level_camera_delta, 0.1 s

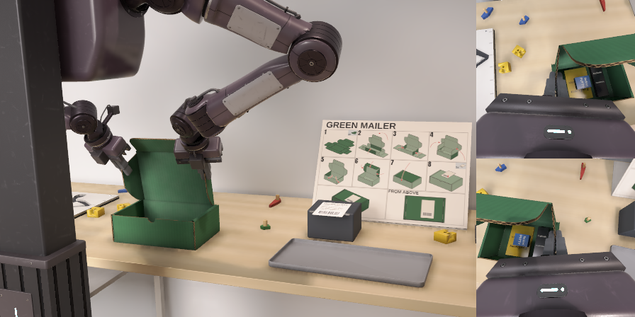R -93 316 1402, 12 77 63, 99 -4 -14, 2. L -315 315 1488, 34 77 54, 82 4 -57, 2. Base. Camera 492, -1 19 98, 100 3 0

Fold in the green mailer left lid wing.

R493505495506509500498 L502505491506491496498 B500500500
